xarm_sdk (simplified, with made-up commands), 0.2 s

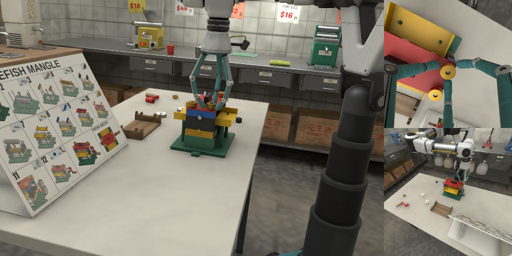R 446 -108 153, 0 0 -100, 63 78 0, 34, tips 0 -23 200, 21 12 199, -20 12 199. Base. Camera 823 756 413, -33 -88 -34, -94 33 6
arm.set_servo_cartesian([445.5, -108.4, 153.5, 180.0, 0.0, 141.2])
arm.set_gripper_position(165)
arm.move_thumb(0.0, -23.0, 199.7)
arm.move_index(20.6, 11.8, 199.5)
arm.move_middle(-20.3, 11.7, 199.4)
base.move(0.0, 0.0, 0.0)

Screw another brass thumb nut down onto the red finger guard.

arm.set_servo_cartesian([445.8, -107.9, 153.2, 179.9, -0.1, 140.7])
arm.set_gripper_position(149)
arm.move_thumb(0.0, -20.0, 199.7)
arm.move_index(18.6, 10.8, 199.5)
arm.move_middle(-18.3, 10.7, 199.4)
base.move(-0.1, 0.0, 0.0)
